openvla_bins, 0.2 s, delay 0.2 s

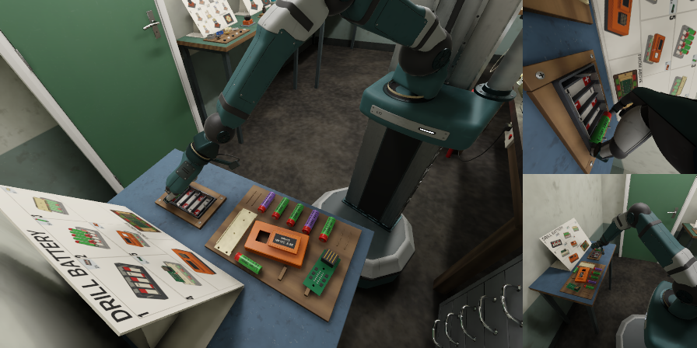R -240 47 665, -45 34 82, -52 64 -56, 41, tips 15 8 124, 15 83 125, 6 45 63. Base. Camera 522, -8 -69 -72

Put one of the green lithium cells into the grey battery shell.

128 128 128 128 128 128 132 128 126 128 128 130 128 128 128 128 128 128 128
